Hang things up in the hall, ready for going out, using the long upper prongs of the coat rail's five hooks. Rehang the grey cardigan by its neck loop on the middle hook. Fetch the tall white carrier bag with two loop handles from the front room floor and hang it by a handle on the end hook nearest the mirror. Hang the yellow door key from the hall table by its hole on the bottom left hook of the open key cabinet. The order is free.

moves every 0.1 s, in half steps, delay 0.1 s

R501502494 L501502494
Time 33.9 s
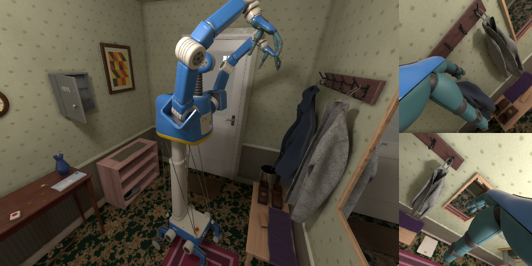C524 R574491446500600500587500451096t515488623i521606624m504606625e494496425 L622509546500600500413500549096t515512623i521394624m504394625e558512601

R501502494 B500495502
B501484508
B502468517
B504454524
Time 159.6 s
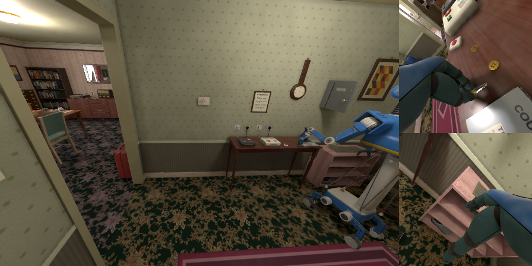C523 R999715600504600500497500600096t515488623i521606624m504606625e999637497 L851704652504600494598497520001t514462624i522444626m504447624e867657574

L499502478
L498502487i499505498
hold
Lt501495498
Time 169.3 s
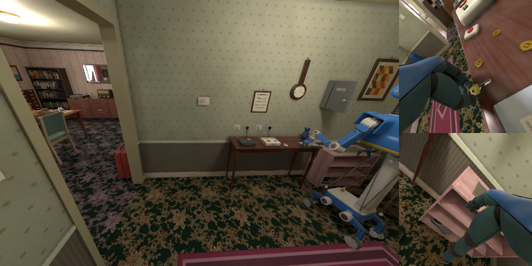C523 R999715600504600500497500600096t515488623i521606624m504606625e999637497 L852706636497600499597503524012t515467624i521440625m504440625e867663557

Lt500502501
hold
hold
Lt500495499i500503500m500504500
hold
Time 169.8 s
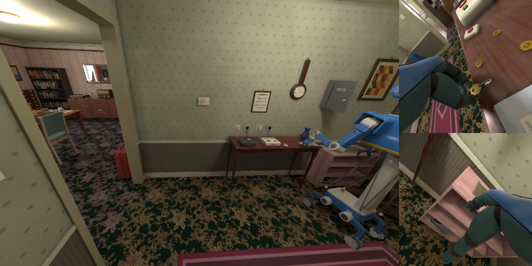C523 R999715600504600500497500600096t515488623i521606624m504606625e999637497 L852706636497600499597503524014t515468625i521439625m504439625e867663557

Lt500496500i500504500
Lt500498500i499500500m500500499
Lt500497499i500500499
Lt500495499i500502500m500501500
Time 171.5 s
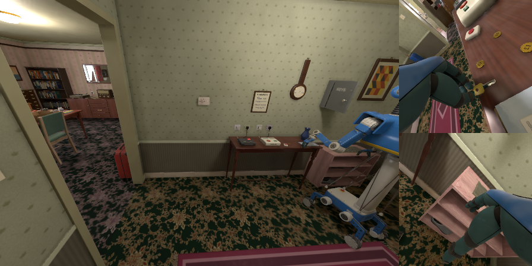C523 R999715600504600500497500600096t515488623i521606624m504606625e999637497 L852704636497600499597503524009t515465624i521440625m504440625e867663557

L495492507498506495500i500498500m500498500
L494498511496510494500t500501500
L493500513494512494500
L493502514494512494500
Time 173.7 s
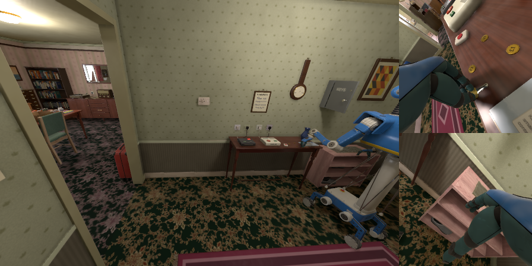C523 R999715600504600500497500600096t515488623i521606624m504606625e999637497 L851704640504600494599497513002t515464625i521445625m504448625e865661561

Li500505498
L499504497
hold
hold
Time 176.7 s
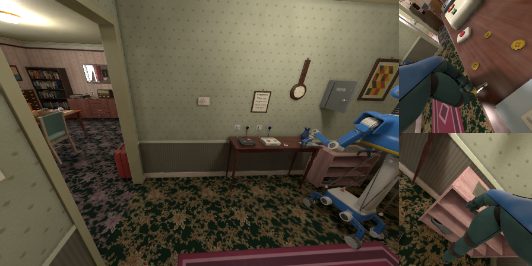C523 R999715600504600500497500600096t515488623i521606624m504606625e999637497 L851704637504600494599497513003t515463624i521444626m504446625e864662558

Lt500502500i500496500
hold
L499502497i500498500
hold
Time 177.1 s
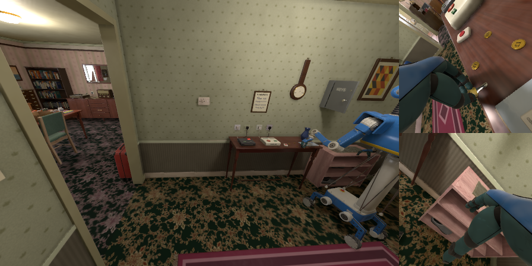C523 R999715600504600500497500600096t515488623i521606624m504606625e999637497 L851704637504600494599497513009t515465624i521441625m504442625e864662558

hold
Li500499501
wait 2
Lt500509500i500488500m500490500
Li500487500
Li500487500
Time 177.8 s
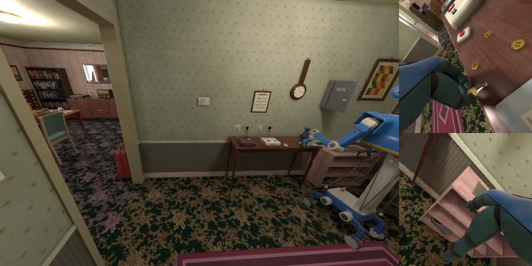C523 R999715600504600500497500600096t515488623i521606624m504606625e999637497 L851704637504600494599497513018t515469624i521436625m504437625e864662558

Li500491500
hold
Li500497500
Li500499500
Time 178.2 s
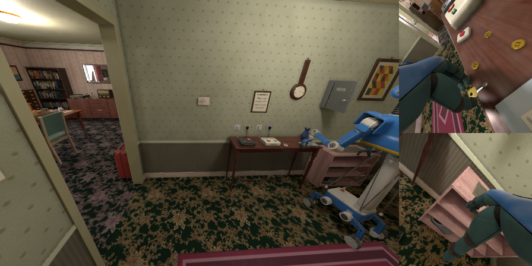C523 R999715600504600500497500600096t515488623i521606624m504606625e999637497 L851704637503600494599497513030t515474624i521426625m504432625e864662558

L499500497i500501500
Li500502500
Li500504500
L499498497i500504500
L499498496502498501500
L500498494505494504500i500502500
L501502490506488506500
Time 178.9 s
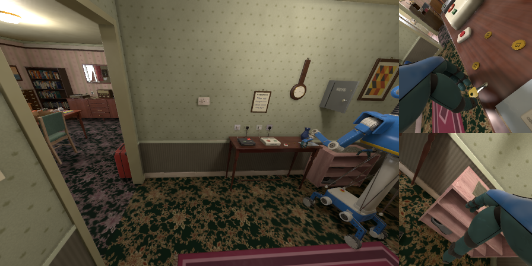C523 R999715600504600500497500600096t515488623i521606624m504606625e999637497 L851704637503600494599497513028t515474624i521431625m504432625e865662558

L503502491507486509500
L503502491506488508500
L502500494504492506500
hold
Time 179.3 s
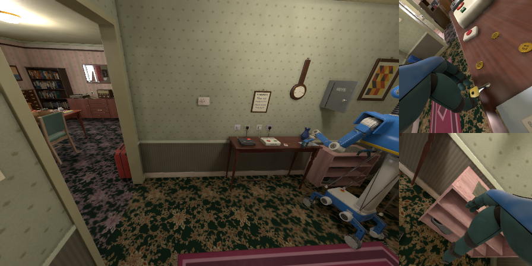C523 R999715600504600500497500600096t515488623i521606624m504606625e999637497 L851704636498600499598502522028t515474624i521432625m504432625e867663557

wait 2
L499502497
L499504497
L499506497
L499508497
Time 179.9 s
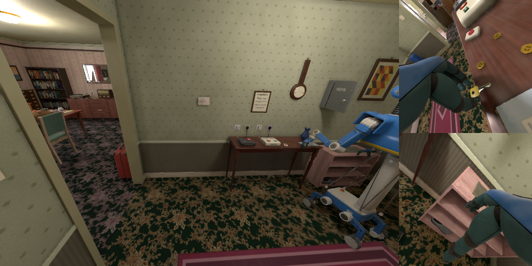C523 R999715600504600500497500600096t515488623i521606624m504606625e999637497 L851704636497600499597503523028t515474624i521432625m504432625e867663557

L499508497500498500500
L499508497
L499506497
L499506497
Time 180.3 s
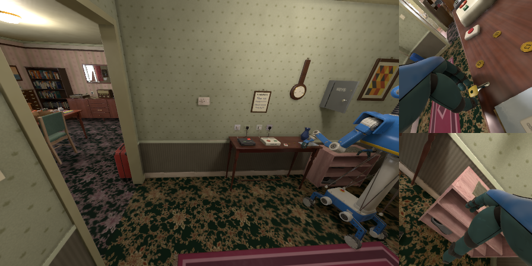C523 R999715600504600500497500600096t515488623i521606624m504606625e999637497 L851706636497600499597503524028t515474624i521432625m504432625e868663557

L499504497501500498500
hold
L499502497
Lt501501500
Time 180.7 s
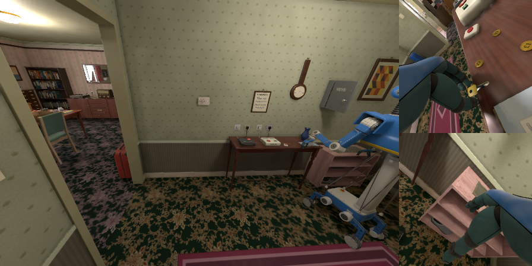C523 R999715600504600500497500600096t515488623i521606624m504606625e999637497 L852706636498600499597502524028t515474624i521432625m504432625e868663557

hold
Lt501495500i500510500m500505500
Lt500495500
Li500504500m500505500
Lt500496500i500502500m500506500
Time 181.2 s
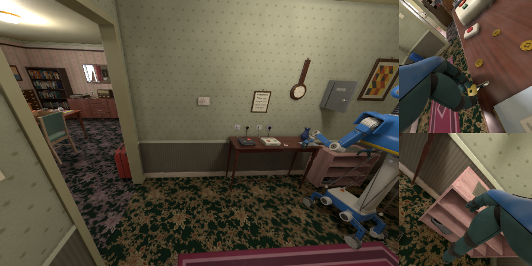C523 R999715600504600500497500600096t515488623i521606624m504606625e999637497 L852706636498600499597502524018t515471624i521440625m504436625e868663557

Lt500496500i500501500
Lt500496500
Lt500497499i500502499m500501499
Lt501494498i500505499m500502499
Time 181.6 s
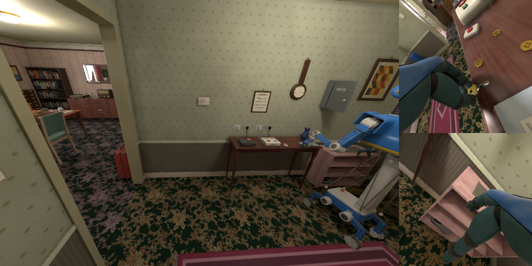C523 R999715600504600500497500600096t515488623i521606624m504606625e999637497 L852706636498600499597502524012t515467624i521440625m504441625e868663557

Lt501492497i500506498m500503498
Lt501493498m500502499
Li499506498
hold
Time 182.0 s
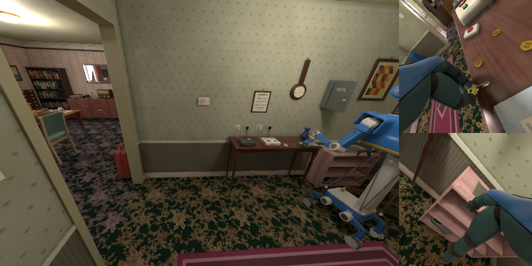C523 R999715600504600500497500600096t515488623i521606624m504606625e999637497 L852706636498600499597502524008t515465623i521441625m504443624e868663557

hold
hold
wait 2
L499500497
L499498497
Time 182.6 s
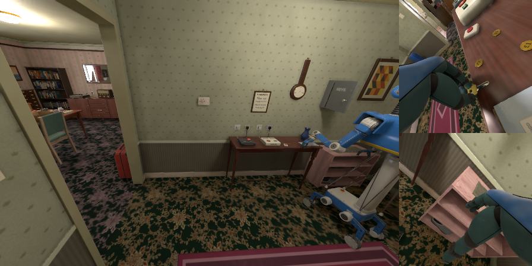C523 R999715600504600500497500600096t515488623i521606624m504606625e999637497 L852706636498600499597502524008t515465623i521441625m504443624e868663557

L499496497
L498494499
L497492501
L497490503
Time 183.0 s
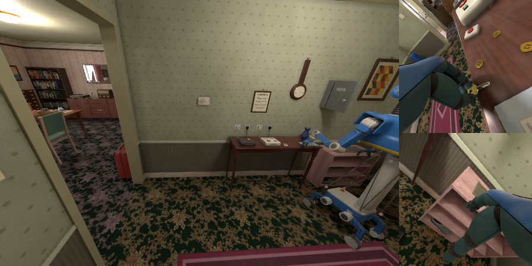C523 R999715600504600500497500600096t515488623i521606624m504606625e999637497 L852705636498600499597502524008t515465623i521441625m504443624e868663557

L498486506
L499484510500502500500
L497482514500506500500
L498482518500512500500
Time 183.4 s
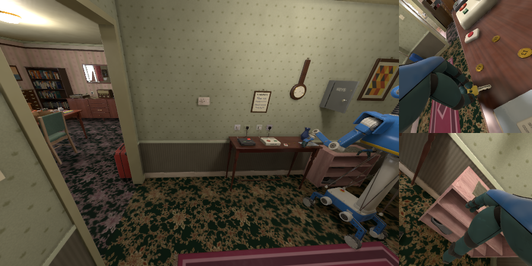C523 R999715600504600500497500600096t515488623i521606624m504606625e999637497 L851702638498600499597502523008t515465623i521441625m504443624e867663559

L496484522500518500500
L497484527500524500500
L498482531500530500500
L498482531500534500500e478484520
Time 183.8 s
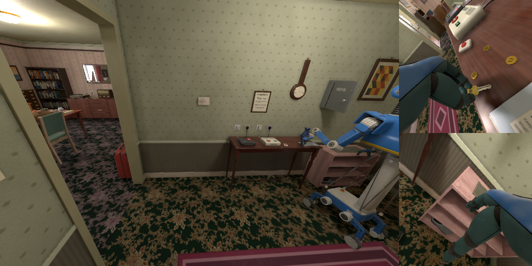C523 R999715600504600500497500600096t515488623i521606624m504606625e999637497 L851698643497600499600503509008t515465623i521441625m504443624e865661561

L498482531502534501500
L498482531503532499500
L496484528501530498500
L495486526500526500500
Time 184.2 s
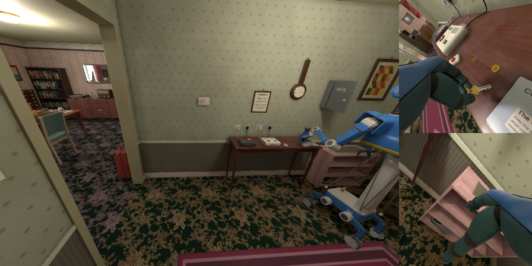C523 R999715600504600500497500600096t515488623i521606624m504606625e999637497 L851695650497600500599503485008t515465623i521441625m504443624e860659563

L498490518500520500500
L499494510501514498500
L499496504
hold
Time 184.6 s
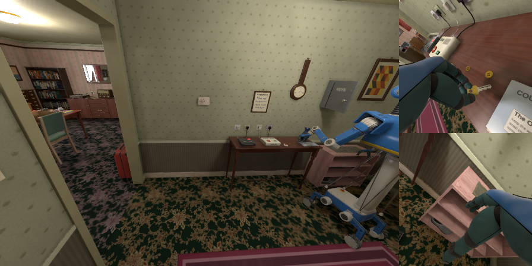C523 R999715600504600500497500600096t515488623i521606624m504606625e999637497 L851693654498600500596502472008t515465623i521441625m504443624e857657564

hold
hold
L497502497499504502500
L496504499497510503500
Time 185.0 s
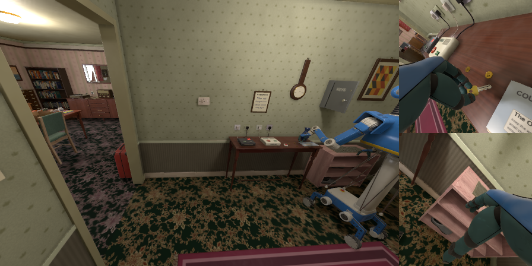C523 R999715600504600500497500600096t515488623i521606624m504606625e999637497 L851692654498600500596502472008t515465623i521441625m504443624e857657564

L492504499494518504500
L491506501492526506500t501495499i500507498m500501500
L489506500491530507500
L489508502489532507500
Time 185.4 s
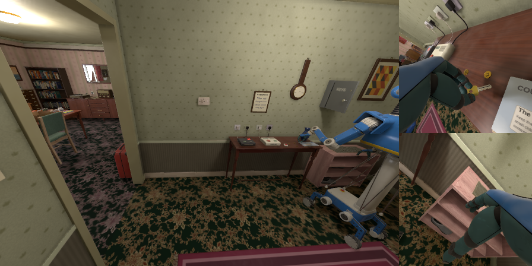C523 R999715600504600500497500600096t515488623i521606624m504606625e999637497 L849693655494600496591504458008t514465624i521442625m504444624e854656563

L489508502488534509500t502493498
L489508502488534509500e478482509
L489506500491534507500e478482509
L489506500489534507500e480482508
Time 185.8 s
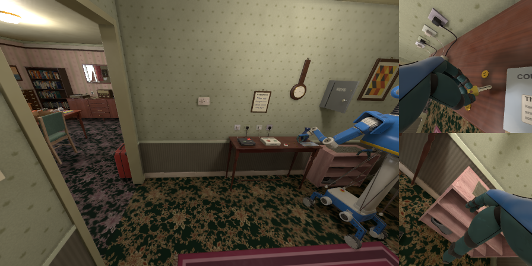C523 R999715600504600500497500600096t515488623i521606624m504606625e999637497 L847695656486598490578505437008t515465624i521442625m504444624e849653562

L489508500489534507500
L489508502489532507500
L491508501489532507500
L491508501491532507500
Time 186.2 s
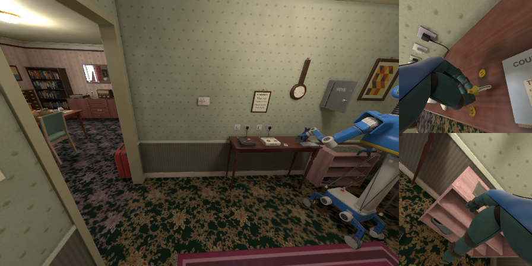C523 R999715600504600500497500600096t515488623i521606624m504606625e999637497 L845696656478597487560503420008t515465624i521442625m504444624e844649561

L491510501494528506500
L492512499494520504500
L494514498495512502500
L497514497
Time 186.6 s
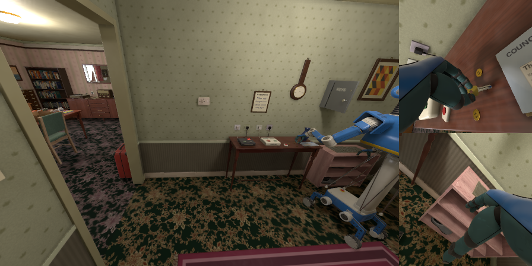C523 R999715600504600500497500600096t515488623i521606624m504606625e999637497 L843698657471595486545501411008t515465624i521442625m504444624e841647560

L499516497
L499516497
L499516497
L499514497
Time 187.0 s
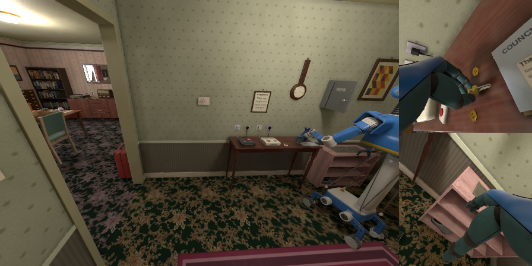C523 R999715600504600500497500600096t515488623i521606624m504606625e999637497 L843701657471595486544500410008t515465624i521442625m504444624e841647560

L499512497
L499508497
hold
hold
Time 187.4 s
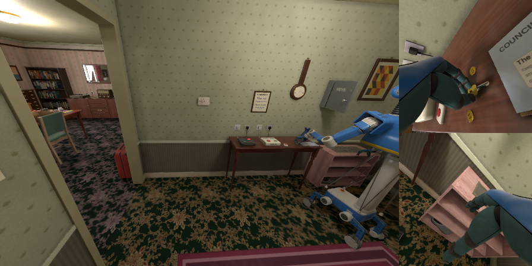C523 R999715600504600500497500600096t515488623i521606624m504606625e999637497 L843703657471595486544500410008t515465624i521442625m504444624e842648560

hold
Lt503489497i499510497m500502500
Lt503487496i499511496
Li499512495m500503499
Lt503487496i499513495
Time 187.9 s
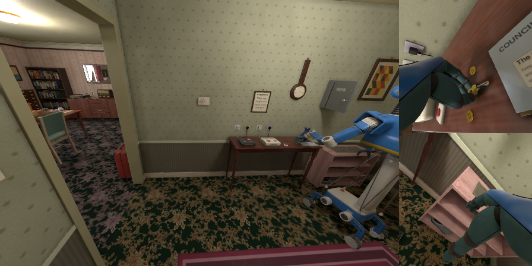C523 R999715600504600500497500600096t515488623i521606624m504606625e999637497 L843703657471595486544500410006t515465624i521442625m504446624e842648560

hold
hold
L499498497
L499494497
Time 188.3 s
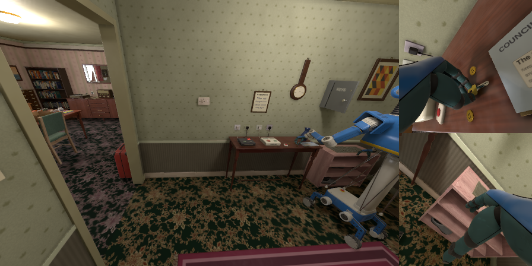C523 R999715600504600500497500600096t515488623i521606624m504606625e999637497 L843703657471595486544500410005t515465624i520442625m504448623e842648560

L499488497
L499484497499500497500
L498478499496500494500
L499474504493500489500
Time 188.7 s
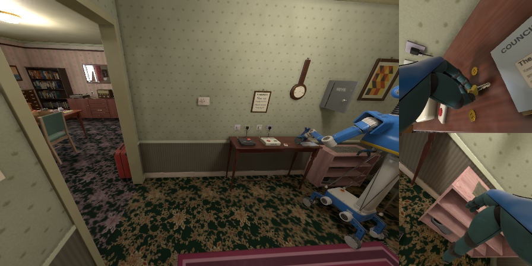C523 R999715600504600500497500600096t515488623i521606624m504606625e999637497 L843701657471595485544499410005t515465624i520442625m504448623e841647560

L500470506490500481500
L501468509488500474500
L499466508485498471500
L501466509485498471500
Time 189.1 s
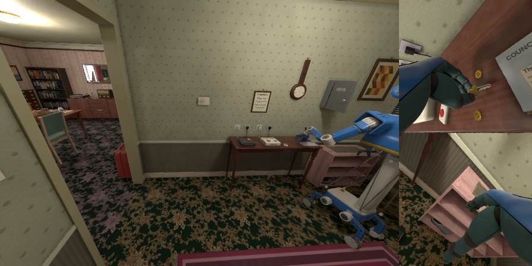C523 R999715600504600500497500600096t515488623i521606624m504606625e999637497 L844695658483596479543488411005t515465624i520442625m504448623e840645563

L502466507485498471500
L504468508485500471500
L501468509486500474500
L502474507487500476500
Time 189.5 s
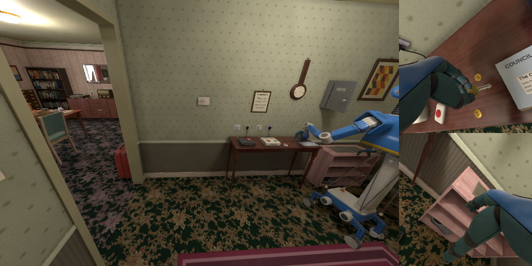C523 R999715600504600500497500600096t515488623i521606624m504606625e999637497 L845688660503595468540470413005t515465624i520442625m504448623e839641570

L501482503491498482500
L500488500495498490500
L499494497498500495500
hold
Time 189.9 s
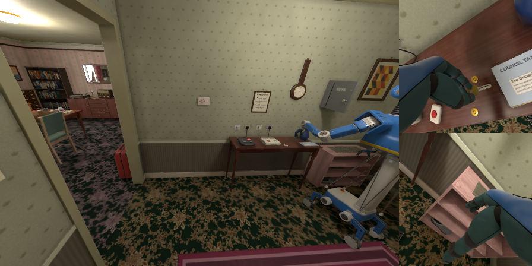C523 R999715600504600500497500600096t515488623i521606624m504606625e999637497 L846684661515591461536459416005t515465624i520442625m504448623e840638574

hold
hold
L501498498504500501500e500494511
L505492498508500503500
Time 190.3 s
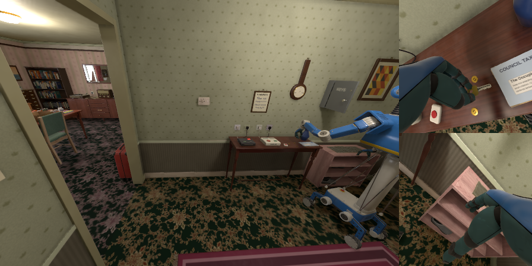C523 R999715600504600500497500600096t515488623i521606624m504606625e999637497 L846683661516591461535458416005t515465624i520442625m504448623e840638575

L510484497514502503500
L515478499518504504500
L520470498523504506500
L523464500529504508500
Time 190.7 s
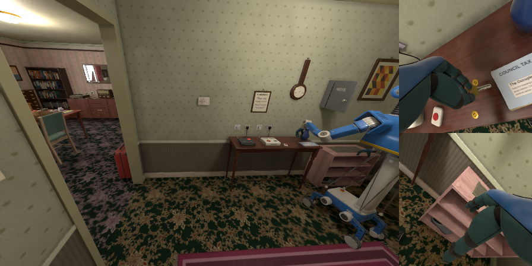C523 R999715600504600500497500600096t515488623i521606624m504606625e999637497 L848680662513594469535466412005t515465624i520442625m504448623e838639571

L526462499533504508500
L530460500533506508500
L530458498533506508500
L530458500533506509500
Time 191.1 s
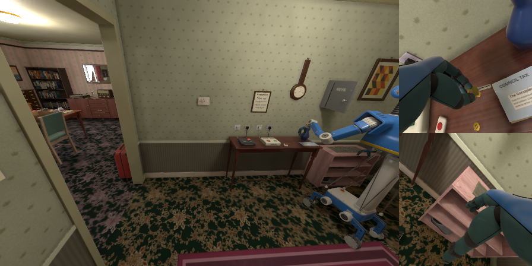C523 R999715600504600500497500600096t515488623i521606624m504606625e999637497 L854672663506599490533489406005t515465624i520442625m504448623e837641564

L532460501535506510500
L535462502535506508500
L542462502535506508500
L545464503535506508500
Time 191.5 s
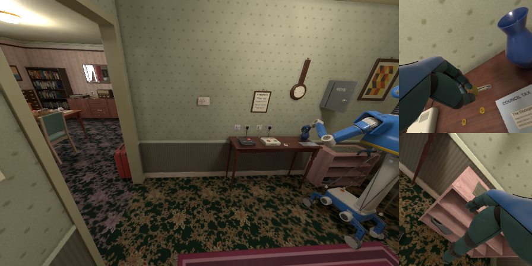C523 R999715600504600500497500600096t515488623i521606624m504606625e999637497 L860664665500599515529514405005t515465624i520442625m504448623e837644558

L553466506535506508500
L559468508535506510500
L562470509533506509500
L566470511533506508500t502488496
